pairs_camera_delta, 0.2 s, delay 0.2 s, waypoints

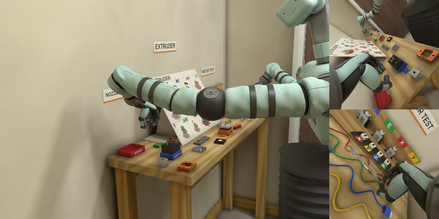R 540 -59 1790, 4 97 23, -86 -8 50, 0, tips 15 29 91, 15 49 92, 5 29 64. L -50 65 1008, 4 98 22, -62 19 -76, 7, tips 14 -25 90, 15 -53 92, 5 -37 63. Base. Camera 404, -4 -97 -22

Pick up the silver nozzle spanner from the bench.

R: position x=-9 y=-5 z=-10 rotation rx=-0.6 ry=-0.4 rz=+0.0 thumb thumb_x=+4 thumb_y=+26 thumb_z=-21 index index_x=+6 index_y=-24 index_z=-22 middle middle_x=+0 middle_y=+0 middle_z=+0 | L: position x=-1 y=+0 z=+1 thumb thumb_x=+0 thumb_y=+0 thumb_z=+0 index index_x=+0 index_y=+0 index_z=+0 middle middle_x=+0 middle_y=+0 middle_z=+0 | base forward=+0 left=+0 turn_left=+0.0
